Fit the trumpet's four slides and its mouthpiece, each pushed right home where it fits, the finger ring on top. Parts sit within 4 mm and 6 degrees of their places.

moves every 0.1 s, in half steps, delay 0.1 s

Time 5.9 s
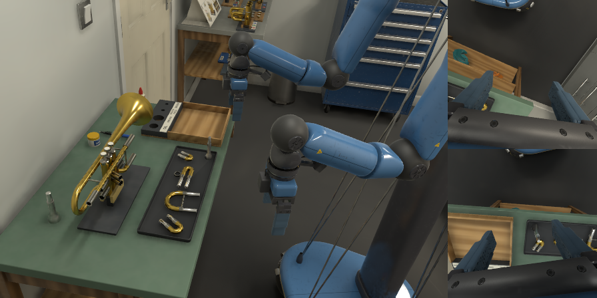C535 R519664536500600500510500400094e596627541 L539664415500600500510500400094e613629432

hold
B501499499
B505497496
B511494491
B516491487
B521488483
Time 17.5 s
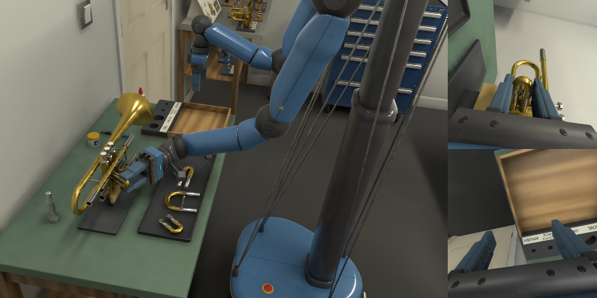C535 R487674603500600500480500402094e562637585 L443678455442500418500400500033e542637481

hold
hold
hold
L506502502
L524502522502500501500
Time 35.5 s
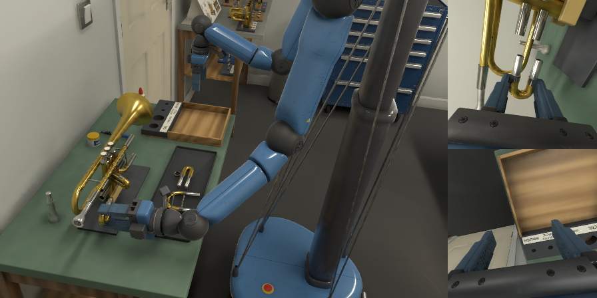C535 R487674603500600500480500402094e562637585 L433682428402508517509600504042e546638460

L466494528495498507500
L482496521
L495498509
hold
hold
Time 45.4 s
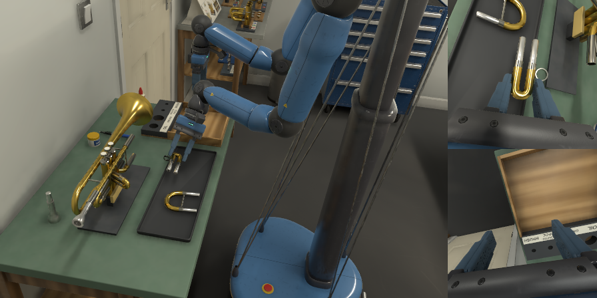C535 R487674603500600500480500402094e562637585 L472692507463574444408462510037e552639485

L444484524503498561500
L448486521505500562500
L452486521506502560500
L459484519508504560500
L465480519509508558500
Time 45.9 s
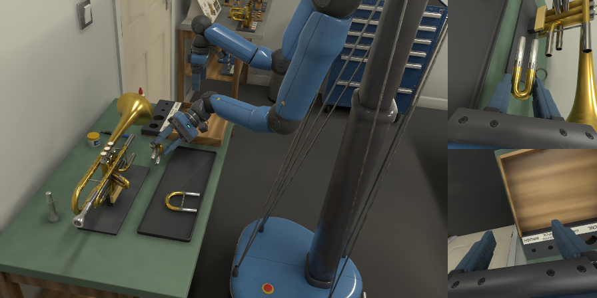C535 R487674603500600500480500402094e562637585 L458688513429544446444418507037e551639488

L470480517511512557500
L474480514511514557500
L470484512511516551500
L462488512510514538500
L454492511506510524500
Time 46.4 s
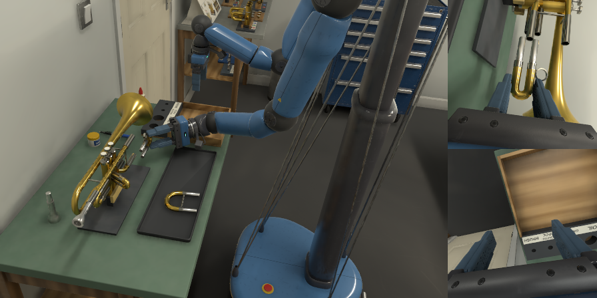C535 R487674603500600500480500402094e562637585 L449683517409506458492400502037e549638491

L449496511503506510500
L459498508501502503500
L482498504
hold
hold
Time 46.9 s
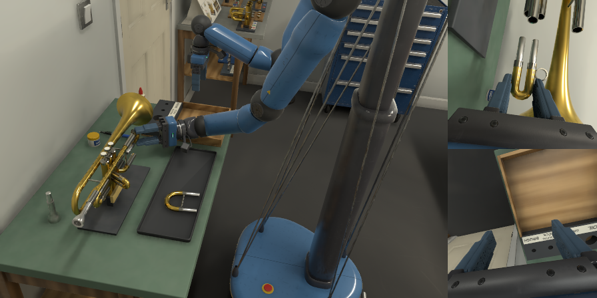C535 R487674603500600500480500402094e562637585 L439683519408500462500400500037e540634497

hold
hold
hold
L499500502
hold
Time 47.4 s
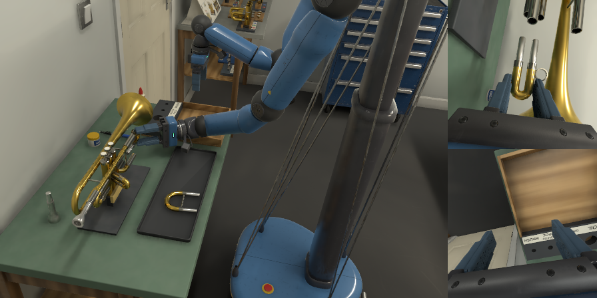C535 R487674603500600500480500402094e562637585 L439683519408500462500400500037e540634497

hold
hold
L500500494
L500500487
L497498478
L496498471
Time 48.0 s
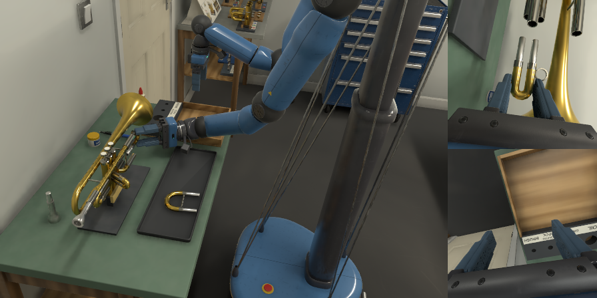C535 R487674603500600500480500402094e562637585 L439683517408500462500400500037e540634496

L495498466
L496498471
L498500482
hold
hold
